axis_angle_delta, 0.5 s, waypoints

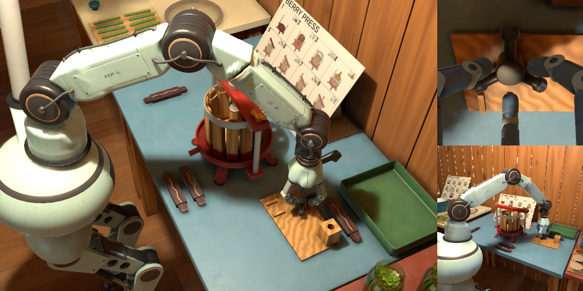R 482 -340 50, 1 0 -100, -47 -88 -1, 39, tips 0 -27 146, 24 14 146, -24 14 147. Base. Camera -53 -998 1136, 28 62 -73, 91 -42 -1

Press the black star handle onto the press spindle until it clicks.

position: 0.1 0.0 -1.7; rotation: -0.64 0.32 -0.70 0.7; thumb: 0.0 0.0 0.0; index: 0.0 0.0 0.0; middle: 0.0 0.0 0.0
base: 0.0 0.0 0.0
